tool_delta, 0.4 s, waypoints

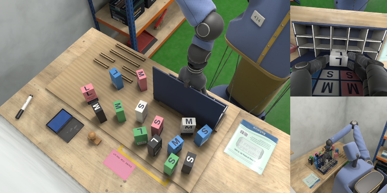R 138 886 515, -6 99 -10, 81 -1 -59, 49, tips 0 -36 177, 15 35 178, -15 35 178. Base. Camera 1916, -4 86 51, 100 5 0

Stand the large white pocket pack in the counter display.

R500500501500500500510t500494500i500506500m500506500 B500500500
